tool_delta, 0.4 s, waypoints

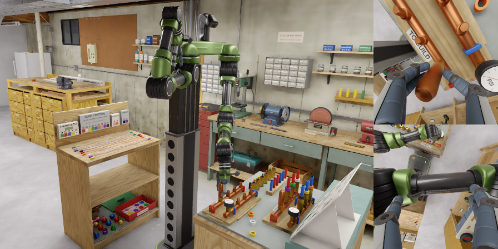R -49 90 1455, 0 100 0, -30 0 -96, 126, tips 0 -75 146, 12 74 147, -12 74 147. L 208 748 1373, -3 97 25, 14 25 -96, 26, tips 0 22 145, 12 -20 147, -12 -22 147. Base. Camera 1733, 1 27 96, 100 -3 0

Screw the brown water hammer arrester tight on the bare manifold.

R501500500 L502499501500472391510t500505500i500493500m500496499 B500500500
